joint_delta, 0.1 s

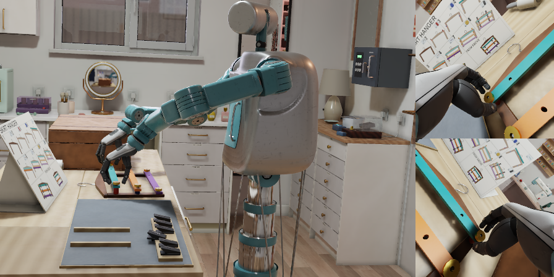R joints 39 35 -39 82 42 -57 9, 565 -251 59, 1 0 -100, 95 31 1, 34, tips 15 22 124, 24 71 125, 6 71 125. L joints 78 19 -107 85 36 -60 88, 540 67 60, 1 0 -100, -100 2 -1, 34, tips 15 -22 124, 24 -71 125, 6 -72 125. Torso joints 410. Base. Camera 559 2048 530, -16 -97 -15, -99 16 5

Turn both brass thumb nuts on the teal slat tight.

R500500500500499500500499t500502500i500499500m500499500 L500500500500500500500499t500498500i500502500m500501500 B500500500
